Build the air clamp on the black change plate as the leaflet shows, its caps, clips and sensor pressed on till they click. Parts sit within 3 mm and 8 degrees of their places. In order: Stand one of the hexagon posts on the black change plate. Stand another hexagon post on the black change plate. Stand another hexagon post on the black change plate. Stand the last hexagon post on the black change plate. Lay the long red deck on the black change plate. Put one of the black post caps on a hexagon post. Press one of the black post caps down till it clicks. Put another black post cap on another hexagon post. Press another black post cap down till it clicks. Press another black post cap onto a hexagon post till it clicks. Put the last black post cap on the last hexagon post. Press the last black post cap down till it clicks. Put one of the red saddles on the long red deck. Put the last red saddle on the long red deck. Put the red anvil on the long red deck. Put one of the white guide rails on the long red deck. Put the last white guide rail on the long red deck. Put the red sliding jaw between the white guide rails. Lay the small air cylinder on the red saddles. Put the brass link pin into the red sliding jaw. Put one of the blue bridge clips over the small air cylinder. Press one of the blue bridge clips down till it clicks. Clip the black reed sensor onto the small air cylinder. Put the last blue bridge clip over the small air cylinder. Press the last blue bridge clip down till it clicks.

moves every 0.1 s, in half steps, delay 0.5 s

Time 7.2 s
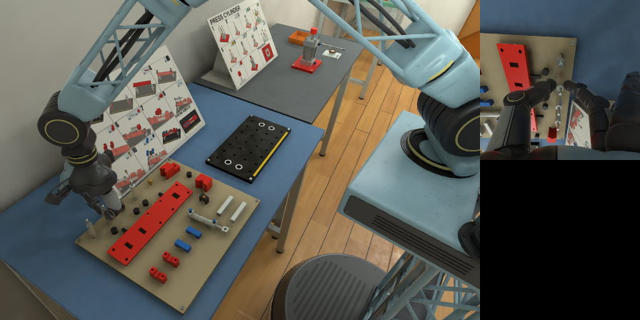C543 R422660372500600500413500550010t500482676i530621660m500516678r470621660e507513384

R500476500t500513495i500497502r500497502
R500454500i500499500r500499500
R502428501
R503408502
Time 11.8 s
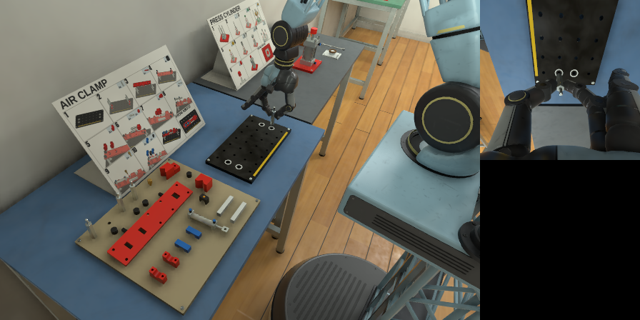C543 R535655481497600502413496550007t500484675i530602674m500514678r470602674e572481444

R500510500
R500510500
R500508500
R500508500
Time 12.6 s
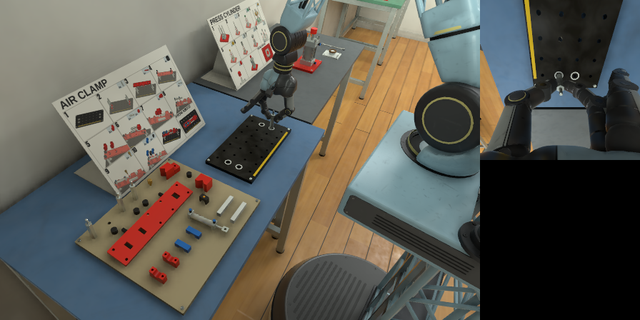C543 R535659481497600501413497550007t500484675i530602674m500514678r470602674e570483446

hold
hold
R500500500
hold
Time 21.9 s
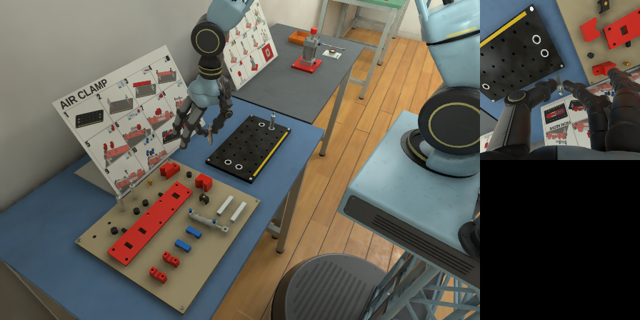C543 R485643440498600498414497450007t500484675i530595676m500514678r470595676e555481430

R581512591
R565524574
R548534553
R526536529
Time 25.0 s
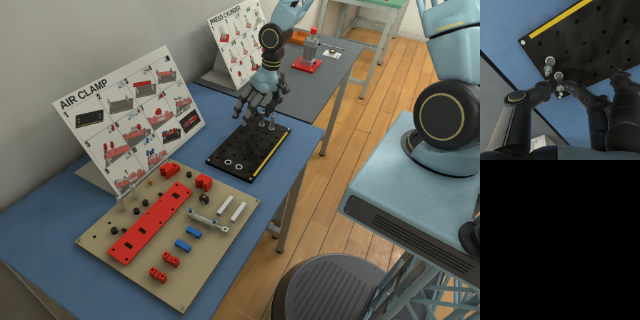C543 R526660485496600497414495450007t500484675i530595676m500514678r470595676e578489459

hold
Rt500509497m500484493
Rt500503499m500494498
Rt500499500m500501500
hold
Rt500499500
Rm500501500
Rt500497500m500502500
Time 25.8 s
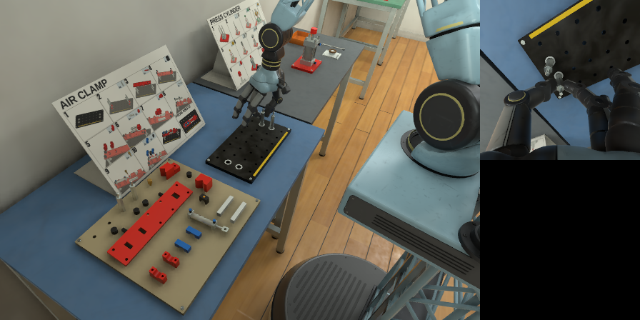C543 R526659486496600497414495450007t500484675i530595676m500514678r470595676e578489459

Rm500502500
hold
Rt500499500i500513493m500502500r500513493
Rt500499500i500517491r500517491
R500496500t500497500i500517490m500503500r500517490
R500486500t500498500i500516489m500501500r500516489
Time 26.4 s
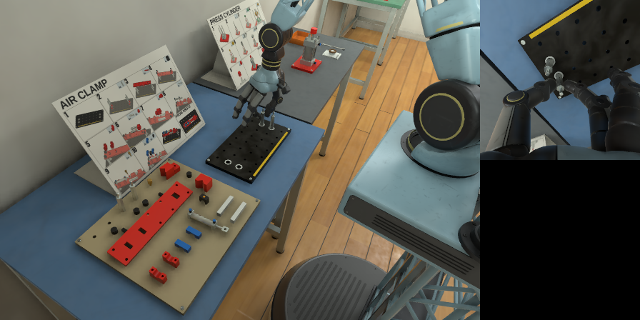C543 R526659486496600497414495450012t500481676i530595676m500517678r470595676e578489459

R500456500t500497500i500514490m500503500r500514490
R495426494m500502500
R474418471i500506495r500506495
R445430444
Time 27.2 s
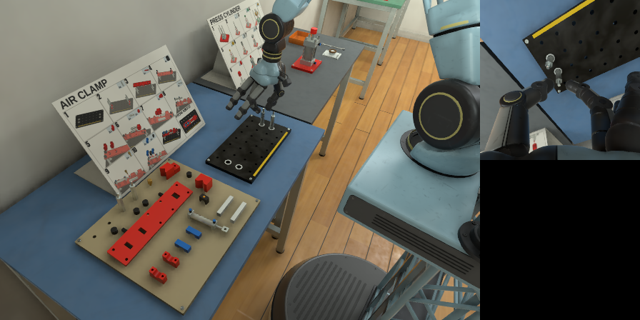C543 R525648484496600498414495450022t500476676i530623659m500522678r470623659e583481451

R407498405
R405496406
R405496406498500499500
R407496405
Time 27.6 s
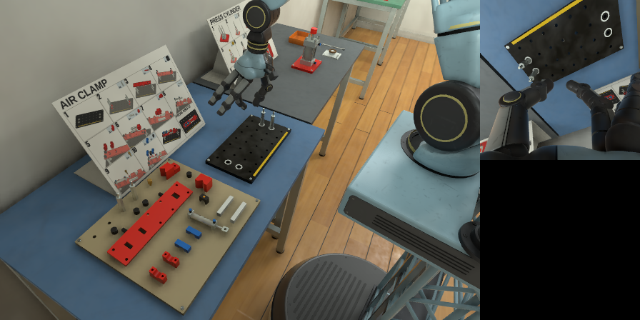C543 R508640467497600498414496449023t500476676i530625657m500522678r470625657e572478440

R408498406500498500500
R408498406
R407496407
R407498407500500500500
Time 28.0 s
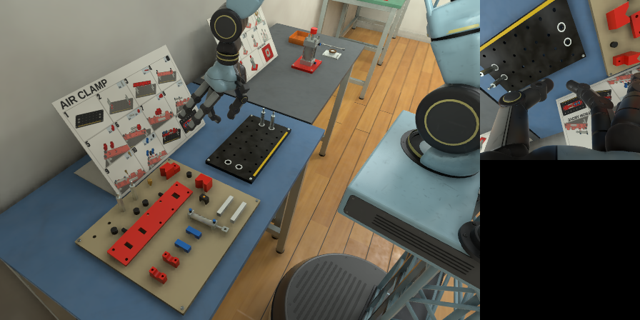C543 R490640449497600498414497449023t500476676i530625657m500522678r470625657e562480434

R408496406
R408498406501498498500
R413498412
R420502420
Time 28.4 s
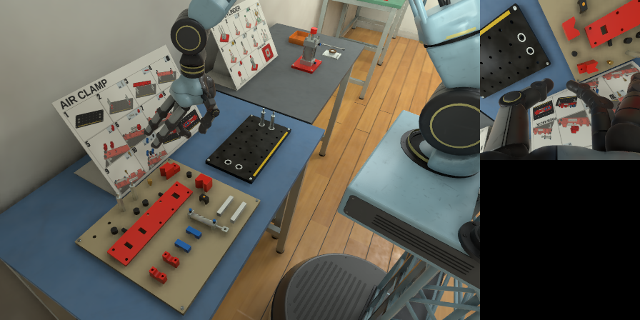C543 R469639429498600499414498449023t500476676i530625657m500522678r470625657e548484426

R437514435
R455528454
R474534475
R490530493
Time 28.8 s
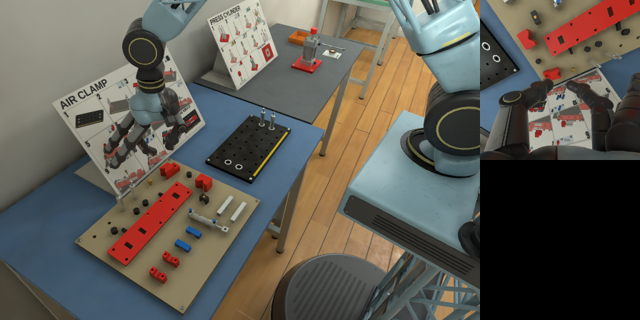C543 R449639408500600499414500448023t500476676i530625657m500522678r470625657e534490416

R500518500
R502508501
hold
hold
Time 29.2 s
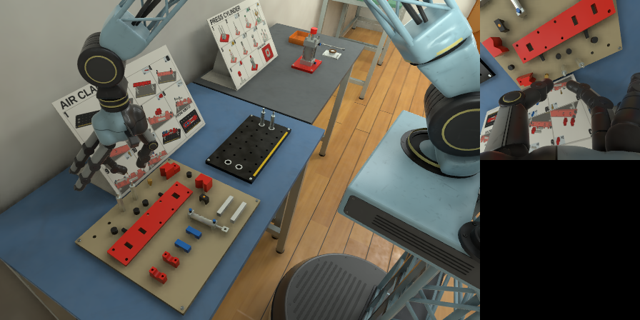C543 R435642394501600499415500448023t500476676i530625657m500522678r470625657e523498409

hold
hold
hold
R500516500500502500500
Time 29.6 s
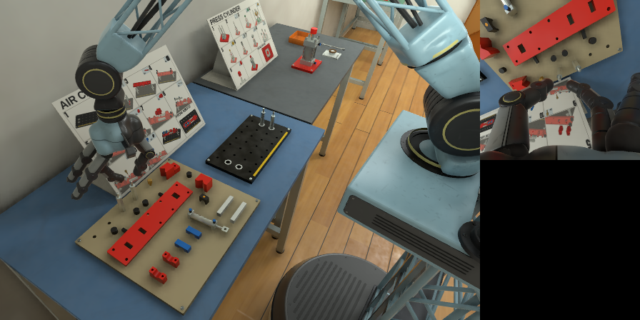C543 R434647393500600499415500448023t500476676i530625657m500522678r470625657e520501409

R499532502501504498500
R499542502
R500542500e482524507
R503532500
R502522501t500501500m500498500
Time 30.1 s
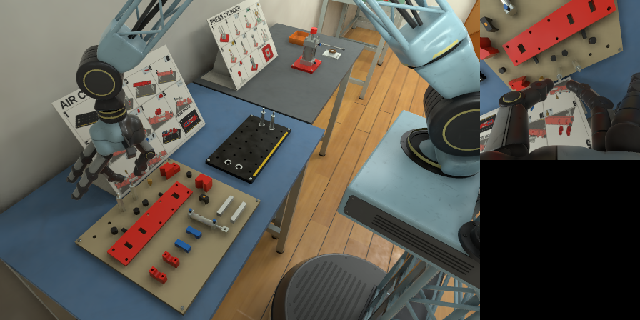C543 R434647393500600499415499448023t500476676i530625657m500522678r470625657e520501409

R500514500m500497499
R500508500t500505499i500497503m500492498r500497503
R500504500t500502500i500500499m500497500r500500499
Rt500504500m500496500
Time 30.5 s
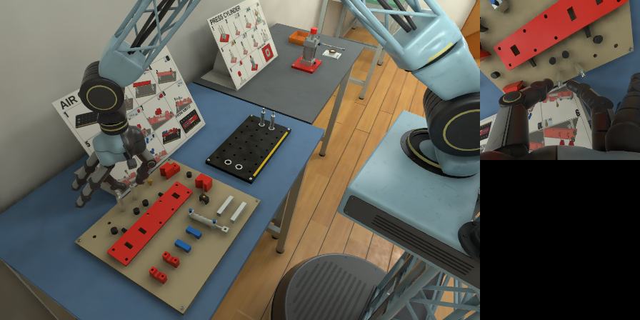C543 R434655393501600500414501450023t500476676i530625657m500522678r470625657e516506409

Rt500504501i500501499m500497501r500501499
Rm500496500
Rt500505500m500496500
Rt500503499m500496499
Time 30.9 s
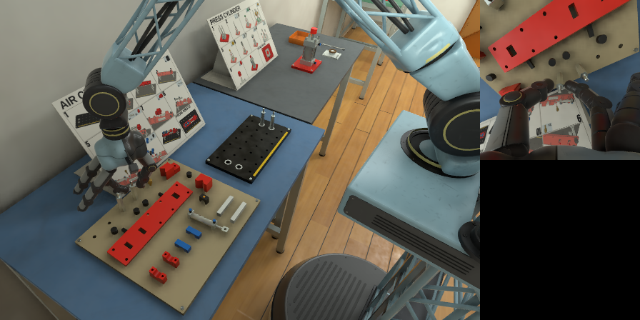C543 R433658393501600500414500449015t500478675i530624658m500517677r470624658e514508409

Rt500507497i500499501m500488495r500499501
Rt500511495i500495505m500481491r500495505
Rt500512494i500491507m500480490r500491507
R500496500t500513495i500491507m500479491r500491507
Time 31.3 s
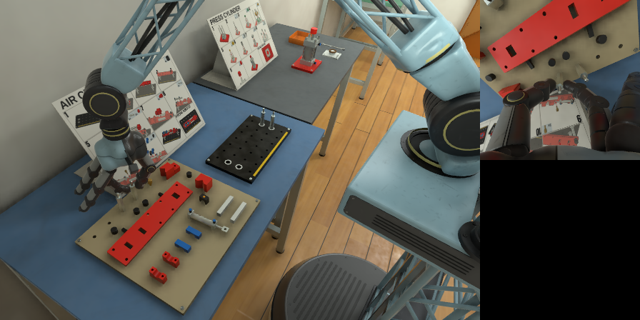C543 R433658393500600500414500449010t500481676i530623659m500515678r470623659e514508409

R502480501i500492506m500480491r500492506
R508460503i500492505r500492505
R533446520i500492505r500492505
R563444543499500502500i500493504r500493504
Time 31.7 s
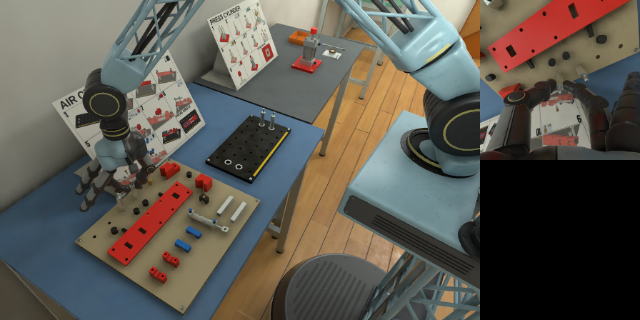C543 R433658393500600500414500449007t500483676i530619662m500514678r470619662e514508409

R591462561i500493504r500493504
R609484572
R612496574i500495503r500495503
R612496574500500500500
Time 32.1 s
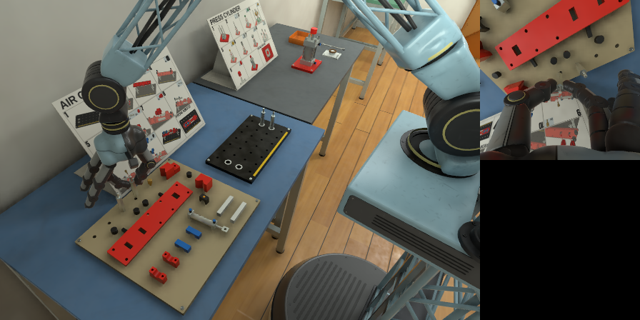C543 R436651394500600500414500449007t500483675i530607670m500514677r470607670e519502410

R615496574
R615496574498500499500
R607498571498500499500
R598500566
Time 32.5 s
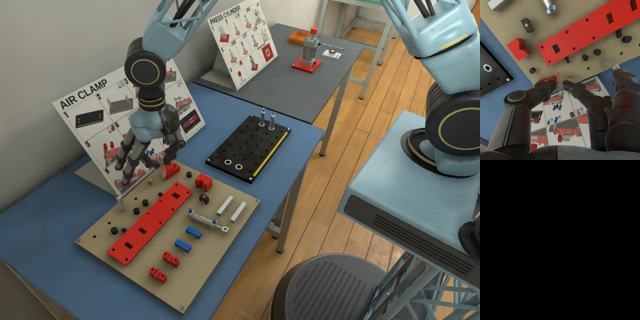C543 R458646409499600499414499449007t500483675i530601674m500514677r470601674e535489417

R580514553500500500500
R560528537
R532534521
R511530508
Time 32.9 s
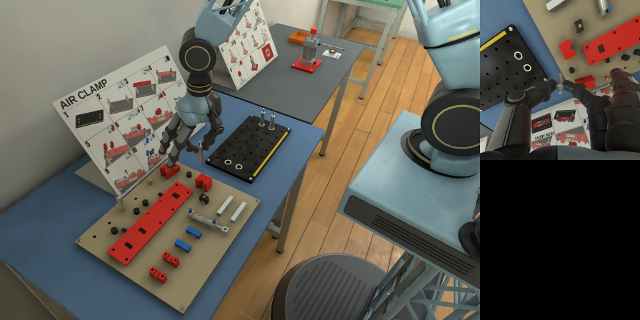C543 R480645423498600499414498449007t500483675i530599675m500514677r470599675e547483422

R502520501
R500508500
R500500500500502500500
hold
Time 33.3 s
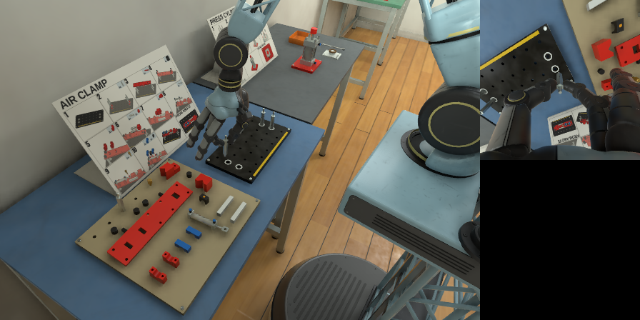C543 R496650433497600498414497449007t500483675i530599675m500514677r470599675e555480429

R500500500500500500500
hold
hold
R502500501
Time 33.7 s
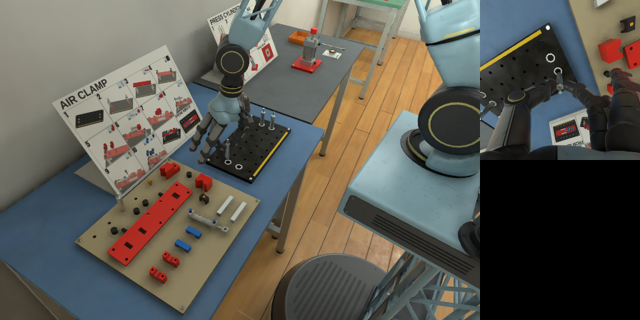C543 R496653433498600498414497450007t500483675i530599675m500514677r470599675e553482429

R504502501
R504504501
R503506500
R503506500
R500506500
R500508500
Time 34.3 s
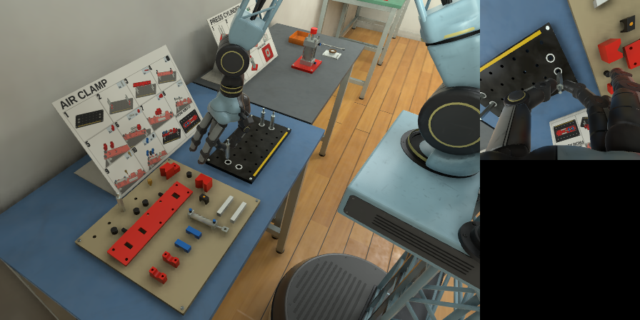C543 R496653434498600498414497450007t500483675i530599675m500514677r470599675e553482430

R500510500
R501510498
R500508500
R500508500
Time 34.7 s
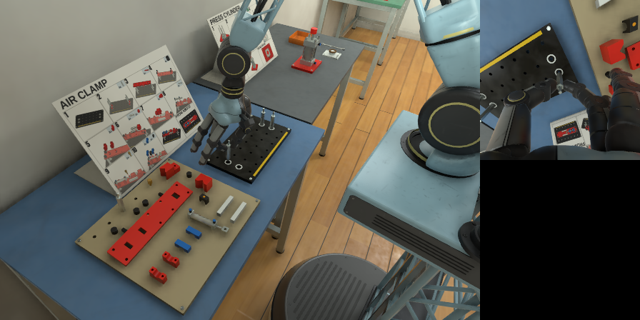C543 R497654434498600498414497450007t500483675i530599675m500514677r470599675e552483430

R500508500
R500510500
R500510500
hold
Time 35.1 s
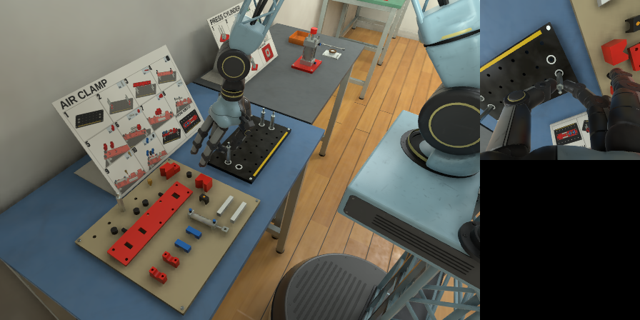C543 R497656434498600498414497450007t500483675i530599675m500514677r470599675e551484430

R500500500
R500500500
hold
hold
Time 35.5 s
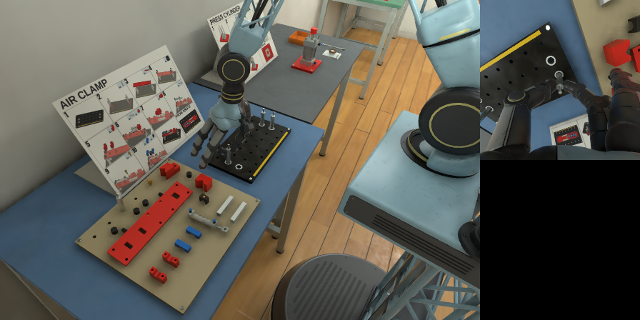C543 R497658433498600498414497450007t500483675i530599675m500514677r470599675e549485431

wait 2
Rt500509496m500485494
Rt500503499m500495498
Rt500499500m500501500
hold
Rt500499500
Rt500499500m500500499
Rt500497500m500502500
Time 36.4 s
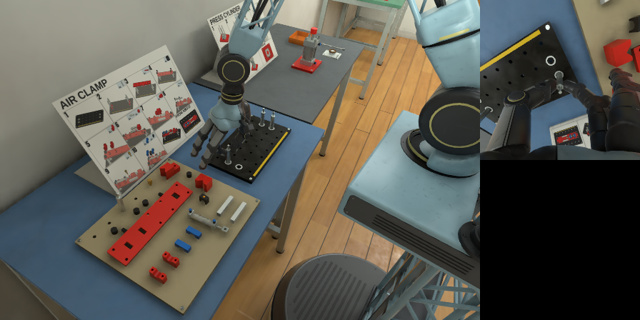C543 R497658433498600498414497450008t500483675i530599675m500514678r470599675e549485431

hold
Rm500502500
Ri500511494m500502500r500511494
Rt500499500i500518488m500503500r500518488
R502496501t500498500i500517488m500504500r500517488
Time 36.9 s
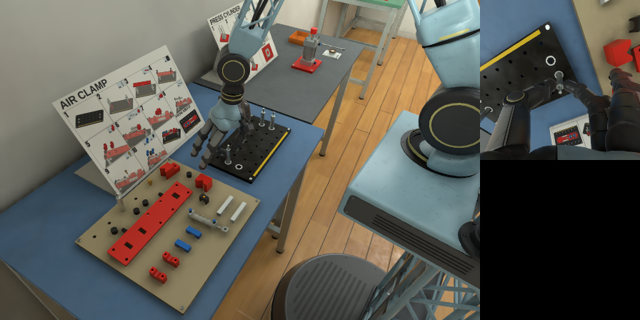C543 R497658433498600498414497450013t500480676i530599675m500516678r470599675e549485431

R502486501i500509493m500502500r500509493
R500460500t500498500i500508494m500502500r500508494
R495432496t500498500
R471424476
R439432454i500505496r500505496
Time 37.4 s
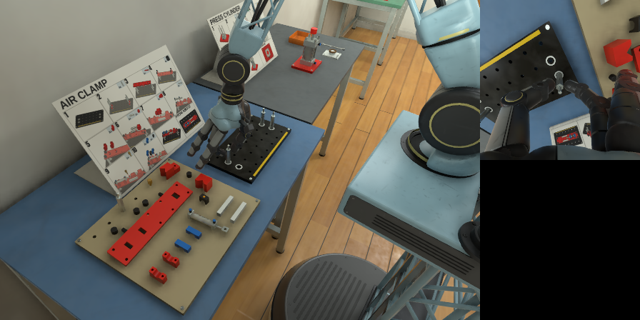C543 R497658433498600498414497450017t500478676i530611668m500519678r470611668e549485431

R411458435i500505495r500505495
R399484424500500497500i500505495r500505495
R396498422i500505496r500505496
R393498422i500503497r500503497
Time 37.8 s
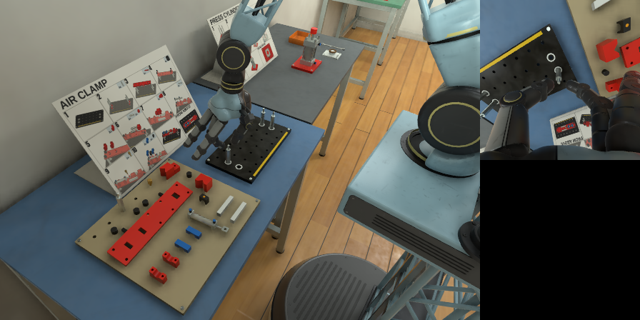C543 R494646432497600498414497450022t500476676i530619662m500521678r470619662e557478427

R396496422500498500500i500505496r500505496
R396496422i500502498r500502498
R395498423
R395498423
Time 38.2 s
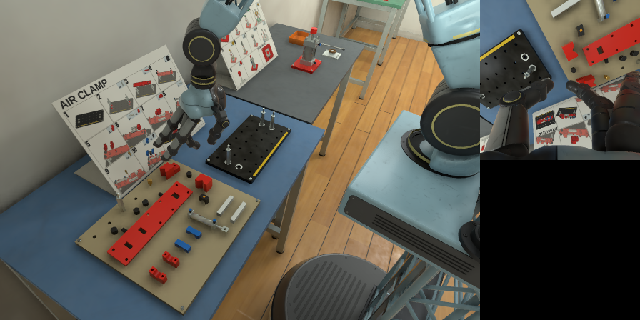C543 R476640418499600499414498450022t500476676i530620661m500522678r470620661e551479421

R403498427500500500500
R411502433
R430516447
R450530463
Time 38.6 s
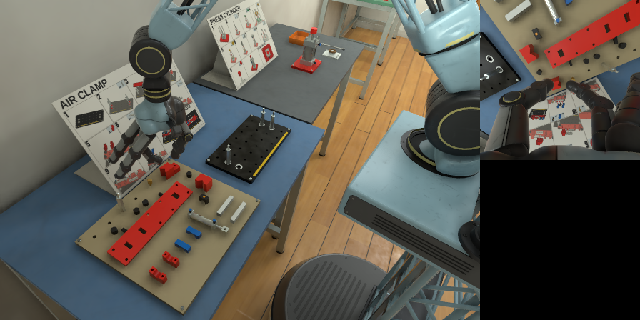C543 R451640399500600499414499449022t500476676i530624657m500522678r470624657e533489412

R473534480500498503500
R490530493
R500518500
hold
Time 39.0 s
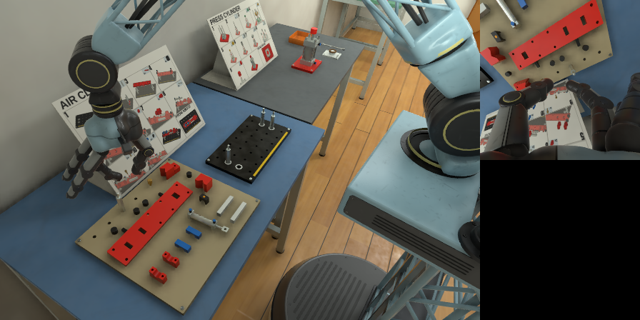C543 R431641385501600499414500449022t500476676i530625657m500522678r470625657e520500405

R502502501
hold
hold
hold
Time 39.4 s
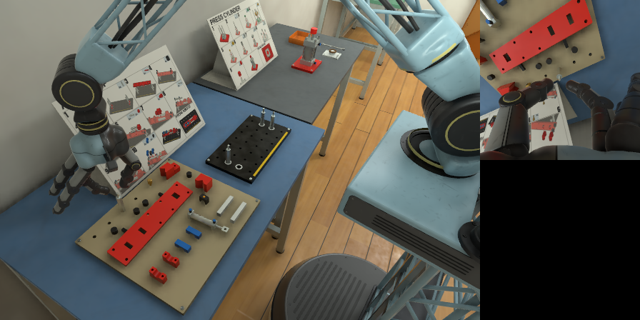C543 R428647382500600499414500448022t500476676i530625657m500522678r470625657e515505403

hold
R500516500501504498500
R499534502501506498500
R498544499
R500540500
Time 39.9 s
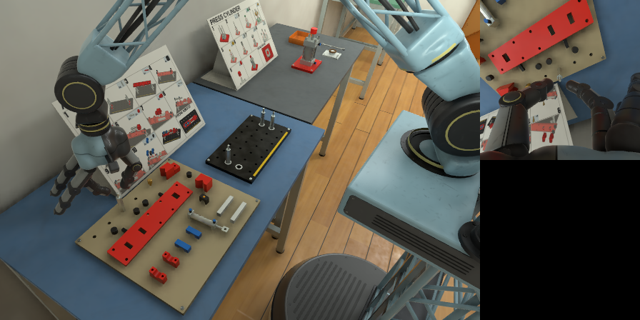C543 R428647382500600499414500448022t500476676i530625657m500522678r470625657e515505403

R502530501
R499522502t500502500m500499500
R500514500t500501500
R502508501t500505499i500497503m500493498r500497503
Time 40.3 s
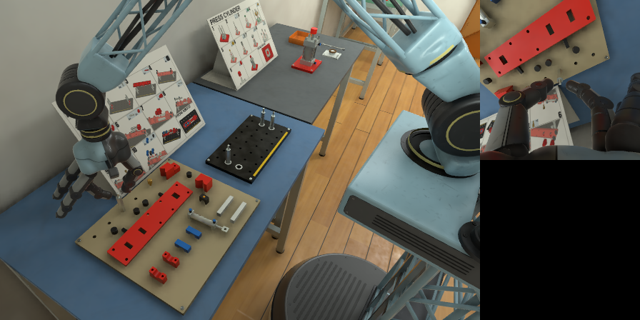C543 R428652383501600500413501451022t500476676i530625657m500522678r470625657e514507403

R502504501t500502500i500501500m500498500r500501500
Rt500505500m500497501
Ri500501499m500498501r500501499
Rt500504500m500496500
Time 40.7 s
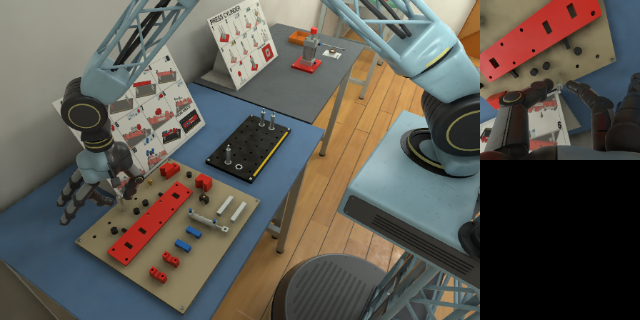C543 R427659382501600500413500451021t500477676i530625657m500521678r470625657e510511402

Rt500504500m500495500
Rt500502500m500499500
Rt500504498i500500499m500493497r500500499
Rt500509496i500497503m500486493r500497503
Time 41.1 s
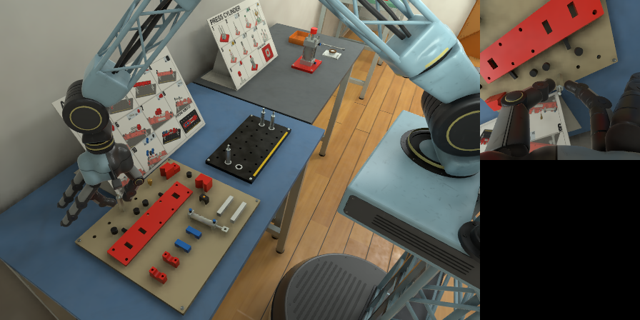C543 R428660383501600500413500451015t500480676i530624657m500518678r470624657e510512402

Rt500512495i500493506m500480491r500493506
R500496500i500492506r500492506
R500476500t500512495i500491506r500491506
R505450504i500493505r500493505
R526430515i500492505r500492505
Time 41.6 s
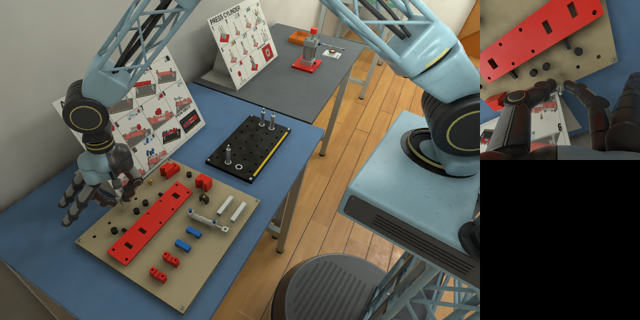C543 R428659383501600500413500451010t500482676i530623659m500516678r470623659e510511402

R553424530i500492505r500492505
R580446547499500502500
R600474560i500494503r500494503e570438540
R609492565
